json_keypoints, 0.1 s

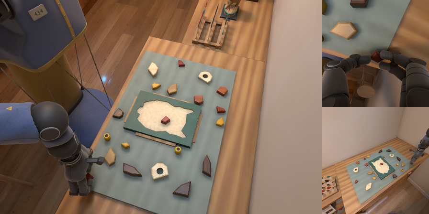R 626 -453 48, 0 0 -100, 44 -90 0, 20, tips 0 -23 159, 15 20 161, -15 20 160. Base. Camera 980 -578 893, -26 49 -83, 88 47 0
{"arm": {"points": [626.2, -452.9, 167.6, 617.1, -434.8, 47.6, 634.9, -471.0, 47.5], "thumb": [0.0, -22.8, 158.9], "index": [15.2, 19.9, 160.5], "middle": [-15.2, 20.2, 160.4]}, "base": [0.0, 0.0, 0.000]}

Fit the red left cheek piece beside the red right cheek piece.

{"arm": {"points": [630.8, -439.8, 181.0, 625.7, -427.7, 61.0, 635.2, -451.6, 60.9], "thumb": [0.0, -15.8, 154.9], "index": [15.2, 13.8, 157.5], "middle": [-15.2, 14.2, 158.0]}}
